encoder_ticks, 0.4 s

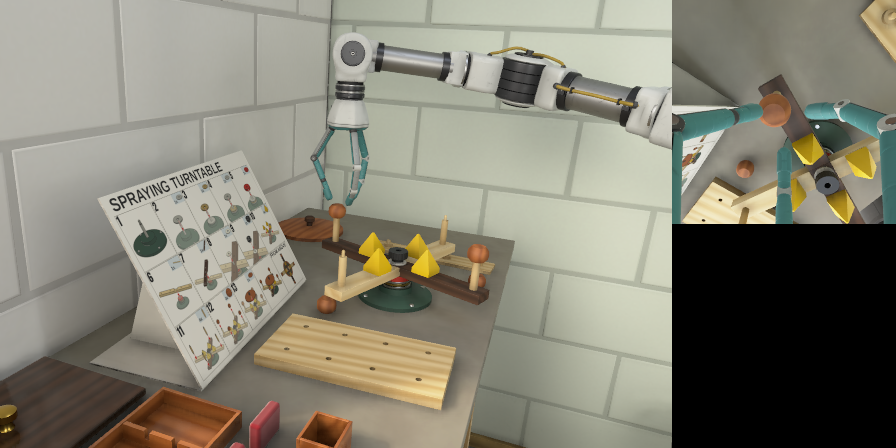R joints 105 29 -95 51 -83 95 12, 714 -198 975, 0 0 -100, -98 -17 0, 48, tips 0 -31 199, 26 15 199, -26 15 199. Torso joints 288. Base. Camera 324 855 1270, 34 -89 -30, -93 -37 5
3243,2379,964,2632,1103,3127,2186,48,0,-31,199,26,15,199,-26,15,199,288,0,0,2048

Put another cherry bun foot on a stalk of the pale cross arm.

3282,2562,955,2959,1125,3129,2310,48,0,-31,199,26,15,199,-26,16,199,288,0,0,2048
